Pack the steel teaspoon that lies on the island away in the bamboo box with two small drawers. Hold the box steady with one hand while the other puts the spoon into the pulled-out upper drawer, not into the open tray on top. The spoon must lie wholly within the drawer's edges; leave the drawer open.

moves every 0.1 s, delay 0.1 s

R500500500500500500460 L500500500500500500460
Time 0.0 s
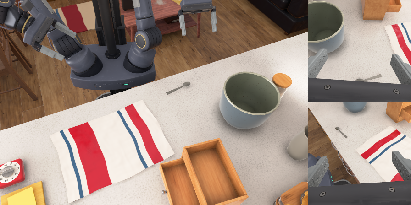C555 R431644415583555489486502401110e364623496 L549649440514563424402501483110e484626536

R507504501500499501460 L501500495498501499460
R517509503500497502460 L502501486494502498460
R530517505499494503500 L503503474490504497460
R539523506499493504460 L504505464486505496460
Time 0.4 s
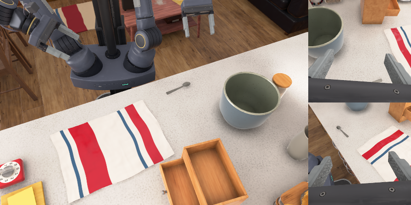C555 R435646415582556491488501401090e364623495 L549649436513559420401502485080e485626537

R546526507499492505460 L506506455483505495467
R548527507499491505466 L507507450483504495500
R548528508499491505500 L507508447484503495500
R546527507498491505500 L507507447485501495500
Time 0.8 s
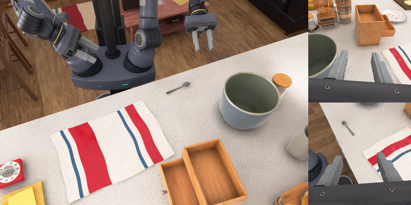C555 R454657418579562500501499400051e367621486 L552652417511539408401506491040e499625536

R539523507499493504500 L506507455489499495500
R530517505499495503500 L504506466494498496500
R522513504499496502500 L503504474496498497500
R520511504499496502500 L503503476496498498500
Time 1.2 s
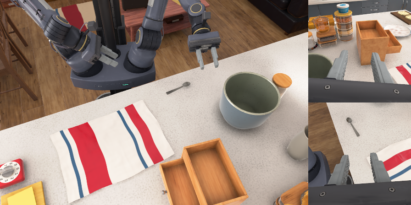C555 R470666421574566507511498401036e373619475 L554655399513525404401510489040e519625529

R522513505499496502500 L503505475497497498500
R525515505499495503500 L504506473499496498500
R528516505500494503500 L504506469500496497500
R526515504500495503500 L503505470500496497500e514498468
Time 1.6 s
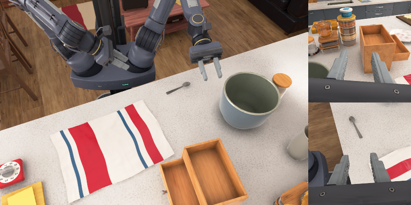C555 R480672423571569511518497402036e379619468 L557657388518522404402513484040e533626521

R519511503499497502500 L501504477501497498500e502495473
R512507503499498501500 L501502486501497499500e495493480
R510505504500498501500 L501501490501498500500e493493484
R510506503500498501500 L500502489502498500500e491493483
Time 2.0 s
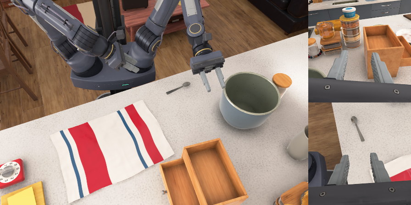C555 R488677424568572514522498403036e386619462 L558659379523523406403515480040e535625510

R510506502499498501500 L500503488502498500500e489493482
R510506502499498501500 L501501489501498499500e486492481
R510506503500498501500 L501498490500498499500e480490481
R512507504500497501500 L502501487502497499500e475489475
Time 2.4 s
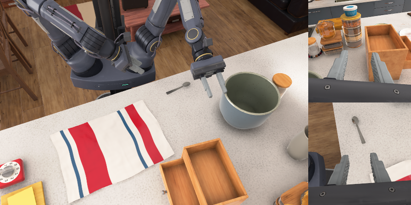C555 R493680424567573516525498403036e390620458 L559660374526525407404516478040e531622503

R524514505499495502500 L504508474506495500500e467490456
R536521505499493504500 L505513460510494502500
R543526507499492505500 L507516452513493504500
R543527507499492505500 L507515452514494506500
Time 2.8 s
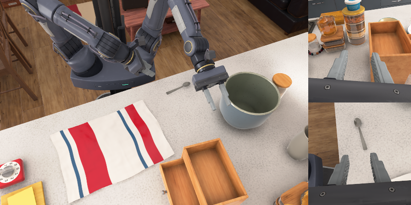C555 R505687426562576521533498406036e400622452 L561664361532535412405518473040e518618485

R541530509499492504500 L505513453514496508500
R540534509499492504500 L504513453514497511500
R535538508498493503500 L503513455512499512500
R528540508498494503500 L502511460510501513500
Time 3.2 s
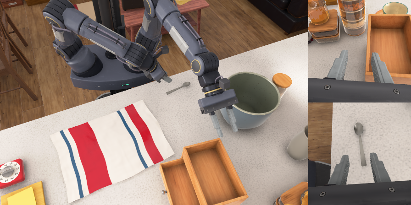C555 R522701429554580526544500410036e420629444 L564671340531557424405511470040e508625457

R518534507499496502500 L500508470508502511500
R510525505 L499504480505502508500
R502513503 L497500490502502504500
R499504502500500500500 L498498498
